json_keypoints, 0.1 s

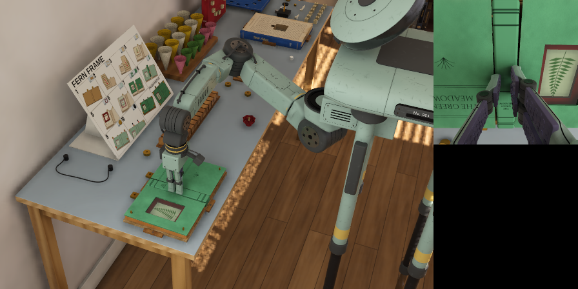R 590 238 49, 0 0 -100, 0 100 0, 14. Base. Camera 32 1347 1220, 28 -72 -63, -93 -38 1
{"arm": {"points": [590.0, 238.0, 168.6, 590.5, 221.3, 48.6, 590.4, 255.6, 48.7]}, "base": [0.0, 0.0, 0.000]}

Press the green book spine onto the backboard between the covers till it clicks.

{"arm": {"points": [592.2, 237.4, 160.6, 593.3, 208.0, 40.7, 590.6, 266.2, 40.6]}}
